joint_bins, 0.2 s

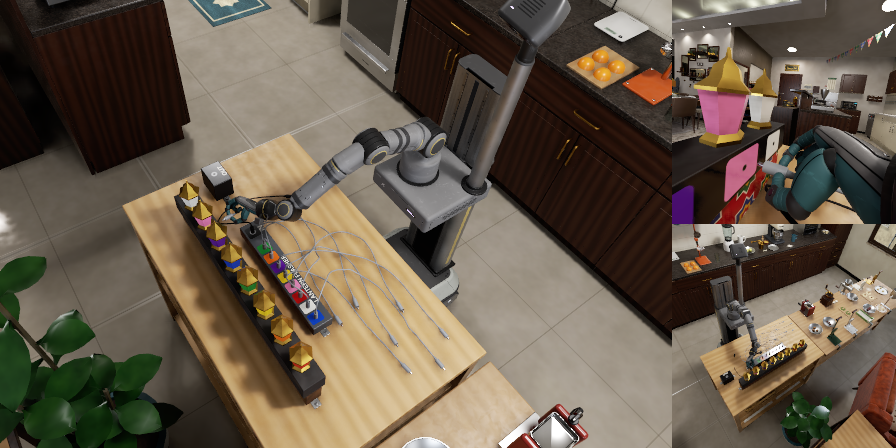R joints -3 62 -12 69 88 -41 -7, 701 -177 105, 69 -23 -68, 0 -95 32, 3, tips 15 26 90, 16 46 92, 5 38 53. Torso joints 571. Base. Camera 1068 813 1444, -38 -47 -80, -82 57 5

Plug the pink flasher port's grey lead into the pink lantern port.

129 134 129 122 128 128 128 0 128 127 128 128 129 128 128 128 128 128 128 128 128
